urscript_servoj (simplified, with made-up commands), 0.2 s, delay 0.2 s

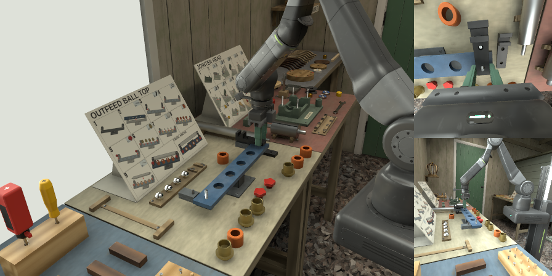R joints 4 49 89 0 43 -18, 552 -98 82, 0 1 -100, 23 -97 -1, 29. Torso joints 502. Base. Camera -100 785 633, 65 -62 -44, -71 -70 -4
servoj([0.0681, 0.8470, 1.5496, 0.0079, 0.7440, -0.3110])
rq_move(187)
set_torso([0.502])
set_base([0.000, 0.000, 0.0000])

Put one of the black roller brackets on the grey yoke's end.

servoj([0.0677, 0.8570, 1.5509, 0.0083, 0.7332, -0.3108])
rq_move(159)
set_base([0.000, 0.000, 0.0001])
